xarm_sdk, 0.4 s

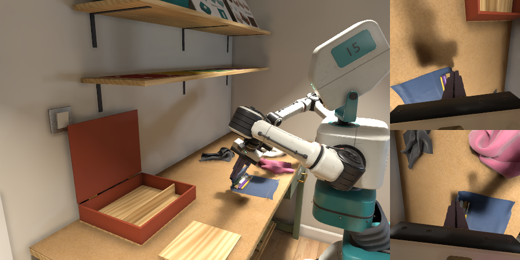R 484 -186 78, 42 10 -90, -91 -1 -42, 2. L 486 -5 78, 42 -8 -90, 91 1 42, 1. Base. Camera 30 1109 596, 49 -83 -25, -86 -51 -1
right.set_servo_cartesian([483.8, -186.2, 77.6, -154.8, 4.9, -86.9])
right.set_gripper_position(13)
left.set_servo_cartesian([485.7, -5.4, 78.4, 154.8, 4.6, 88.4])
left.set_gripper_position(8)
base.move(0.0, 0.0, 0.0)

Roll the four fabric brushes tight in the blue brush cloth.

right.set_servo_cartesian([476.7, -188.6, 73.1, -152.9, 4.6, -87.0])
right.set_gripper_position(10)
left.set_servo_cartesian([477.3, -5.0, 74.2, 153.2, 4.6, 88.2])
left.set_gripper_position(0)
